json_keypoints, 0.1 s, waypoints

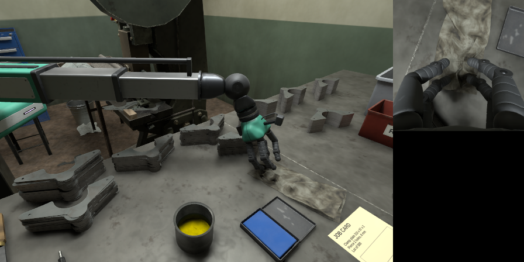R 1040 0 801, 47 -22 -86, -42 -91 0, 29, tips 18 -22 146, 18 23 147, -18 23 146, -18 -22 146. Camera 899 -538 1220, -12 85 -52, 99 14 -1
{"arm": {"points": [984.5, 26.0, 903.5, 1050.9, 22.1, 800.6, 1030.1, -22.4, 800.6], "thumb": [18.4, -22.4, 146.5], "index": [18.4, 22.7, 146.6], "middle": [-18.4, 22.6, 146.3], "ring": [-18.4, -22.5, 146.4]}}

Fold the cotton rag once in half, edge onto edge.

{"arm": {"points": [998.9, 21.6, 895.6, 1050.8, 24.1, 784.7, 1030.0, -20.2, 784.8], "thumb": [18.4, -22.6, 146.5], "index": [18.4, 23.2, 146.6], "middle": [-18.4, 22.9, 146.4], "ring": [-18.4, -22.8, 146.5]}}
